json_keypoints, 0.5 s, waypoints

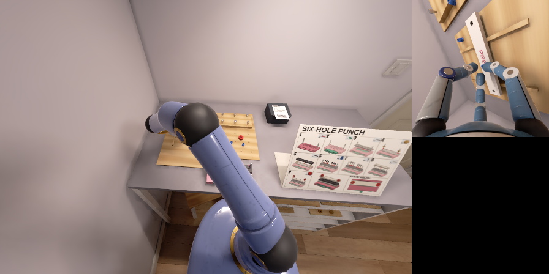R 560 310 71, 59 -30 -75, -37 73 -58, 12, tips 0 -14 146, 12 7 147, -13 7 147. Base. Head 5 52. Camera 15 157 704, 62 5 -78, 8 -100 0
{"arm": {"points": [490.0, 346.7, 161.5, 566.4, 298.4, 80.9, 554.5, 321.9, 62.0], "thumb": [0.0, -14.1, 146.4], "index": [12.1, 6.8, 146.7], "middle": [-12.6, 7.5, 146.7]}, "base": [0.0, 0.0, 0.000], "head": [0.079, 0.902]}

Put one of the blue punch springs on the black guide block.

{"arm": {"points": [552.6, 322.5, 192.2, 572.0, 292.3, 76.6, 567.4, 324.2, 72.0], "index": [12.2, 6.9, 146.8], "middle": [-12.8, 7.6, 146.8]}, "head": [0.079, 0.900]}
